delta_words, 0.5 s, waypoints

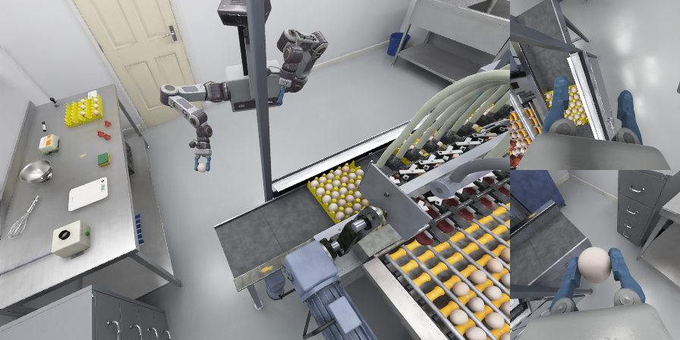R -324 833 690, -8 53 -84, -100 0 9, 39. L 62 599 873, -29 93 -21, 11 25 96, 72. Base. Camera 1937, -6 78 62, 100 8 0

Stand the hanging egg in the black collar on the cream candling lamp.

R right 0 close 4 L right 0 B555347500
